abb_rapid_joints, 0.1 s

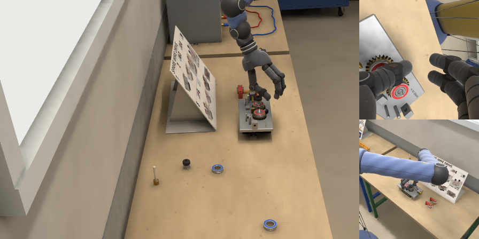R joints 76 61 -102 110 -72 14 -7, 515 -339 122, -38 29 -88, -70 52 48, 25, tips 0 -22 175, 15 25 178, -15 26 178. Torso joints 929. Base. Camera 829 1416 1124, 2 -85 -52, -100 3 -8
MoveAbsJ [76.3,61.3,-102.4,109.8,-72.0,14.1,-6.9], vmax, fine, tool0;
g_MoveTo 25.1;
Set_thumb [0.0,-22.2,175.2];
Set_index [15.2,25.2,177.8];
Set_middle [-15.2,25.6,178.1];
Set_torso [929.5];
Set_base [0.0,0.0,0.0];

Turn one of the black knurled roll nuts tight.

MoveAbsJ [76.4,59.0,-102.6,109.1,-71.4,14.5,-5.6], vmax, fine, tool0;
g_MoveTo 24.7;
Set_thumb [0.0,-22.2,176.2];
Set_index [15.2,25.3,177.7];
Set_middle [-15.2,25.6,178.2];
Set_base [0.0,0.1,0.0];
